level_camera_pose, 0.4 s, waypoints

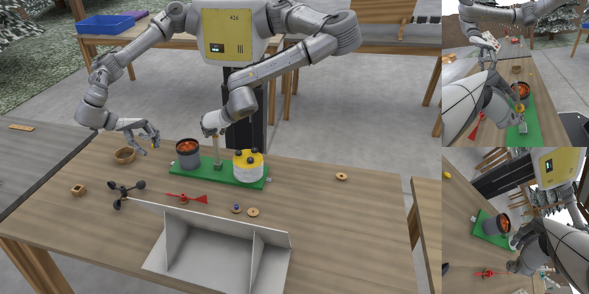R -301 654 911, 46 83 -32, 69 -11 71, 34, tips 14 26 134, 26 76 136, 7 76 135, -11 43 71. L -67 646 977, 1 89 45, 100 1 -4, 18, tips 15 -27 134, 17 -75 136, 7 -47 78, -11 -44 69. Base. Camera 847, -4 59 81, 100 7 0
R425664478546583468569489571034t500500500i500500500m500500500r500500500 L483661494501589545600501496018t500500500i500500500m500500500r500500500 B500500500

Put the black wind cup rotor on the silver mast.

R413673474523594473592488538034i499500500 L486647484498593538600503498018i500501499m500500502r500500502
